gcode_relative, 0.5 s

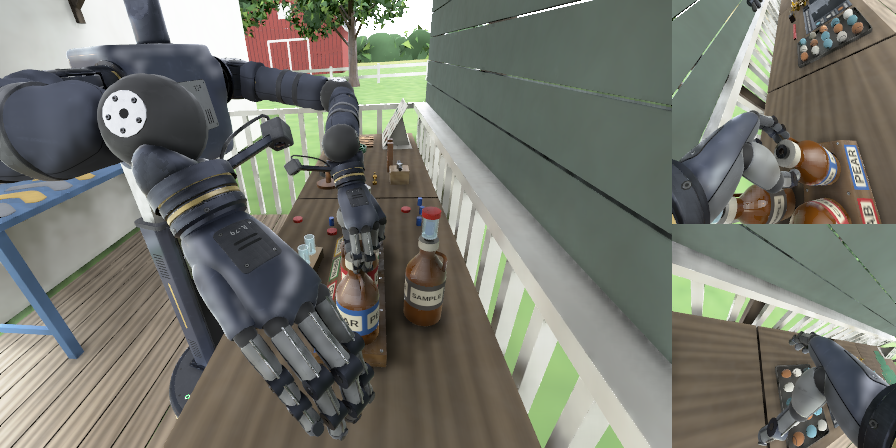R 631 -441 347, 0 0 -100, 95 -30 0, 96, tips 15 -26 115, 21 120 115, 4 120 116, -13 121 113, -28 116 93. L 572 -130 233, 0 0 -100, -64 77 1, 50, tips 15 -14 124, 24 -79 125, 6 -80 125, -10 -40 65, -22 -39 60. Base. Camera 753 -597 583, -37 80 -48, 92 39 -6

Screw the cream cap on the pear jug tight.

T2 G91 G1 X0.0 Y0.1 Z-0.5 A0.1 B-0.3 C45.8 S43.1
T2 M100 (thumb) -0.1 -7.2 0.0
T2 M100 (index) 0.0 3.2 0.0
T2 M100 (middle) 0.0 3.2 -1.0
T2 M100 (ring) 0.0 -1.1 -1.0
